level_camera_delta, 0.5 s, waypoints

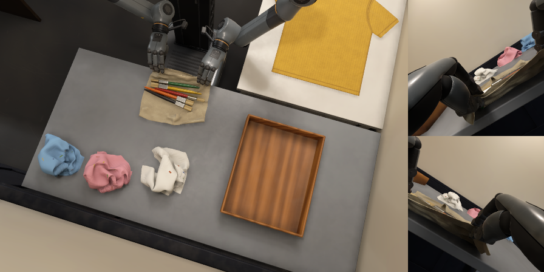R -172 1122 504, -5 72 -69, -17 -69 -70, 0, tips 16 40 124, 24 51 125, 6 49 126, -13 48 121. L -16 1123 456, -34 72 -60, 25 69 68, 0, tips 16 -31 123, 23 -45 123, 6 -45 124, -13 -48 121. Base. Camera 1165, 0 98 20, 100 0 0

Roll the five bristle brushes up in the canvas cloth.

R496486488510500497501t504527489i499483493m500491495r499501500 L495486488510500497500t503477492i499510495m500504497r500500500 B500500500
